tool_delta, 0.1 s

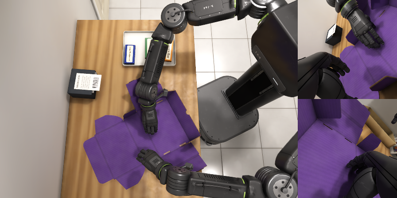R 16 1037 176, 0 100 0, 15 0 -99, 78, tips 13 -4 105, 18 84 105, 1 88 106, -10 85 102, -24 85 88. L 4 917 -3, -20 96 -18, 59 -3 -81, 56, tips 13 -4 105, 17 -73 105, 3 -74 105, -10 -77 103, -24 -80 90. Base. Camera 1056, 0 96 26, 100 0 0

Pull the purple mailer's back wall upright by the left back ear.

R531510494501500500501t500499500i500501500m502497499r500499500l500500500 L504501507500500500479t500487500i500511500m500512500r500511500l500511502 B500500500
